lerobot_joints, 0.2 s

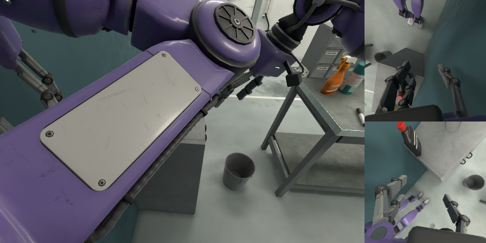R joints 85 73 -57 112 -73 71 -150, 506 -87 1212, 11 45 -88, 49 -80 -34, 102. L joints 117 -15 78 134 62 112 -68, 305 290 1280, 0 -1 -100, -56 83 -1, 70. Torso joints 536. Camera 105 7 1484, 72 6 -69, 8 -100 0
{"right_j1.pos": 85.5, "right_j2.pos": 73.2, "right_j3.pos": -57.2, "right_j4.pos": 111.8, "right_j5.pos": -72.7, "right_j6.pos": 71.0, "right_j7.pos": -150.3, "right_grip.pos": 80, "left_j1.pos": 116.8, "left_j2.pos": -14.9, "left_j3.pos": 78.1, "left_j4.pos": 134.0, "left_j5.pos": 62.0, "left_j6.pos": 111.6, "left_j7.pos": -67.9, "left_grip.pos": 55, "t1.pos": 536.1}

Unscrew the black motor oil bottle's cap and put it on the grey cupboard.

{"right_j1.pos": 79.3, "right_j2.pos": 72.9, "right_j3.pos": -56.6, "right_j4.pos": 113.5, "right_j5.pos": -75.8, "right_j6.pos": 62.2, "right_j7.pos": -157.2, "right_grip.pos": 80, "left_j1.pos": 117.2, "left_j2.pos": -14.8, "left_j3.pos": 83.0, "left_j4.pos": 128.8, "left_j5.pos": 68.6, "left_j6.pos": 110.1, "left_j7.pos": -80.3, "left_grip.pos": 55, "t1.pos": 534.7}
